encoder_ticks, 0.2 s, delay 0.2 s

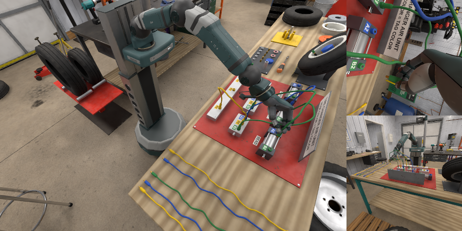R joints 5 63 58 0 -70, 884 -96 1049, 53 -61 -59, 72 69 -7, 2, tips 15 35 124, 25 56 126, 8 49 125. Torso joints 738. Base. Camera 806 -578 1570, -45 44 -78, 77 63 -8
2103,2763,2711,2044,1257,2,15,35,124,25,56,126,8,49,125,738,0,0,2048

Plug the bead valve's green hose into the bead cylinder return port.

2106,2858,2644,2011,1255,0,17,58,116,21,44,121,5,39,119,738,0,0,2048
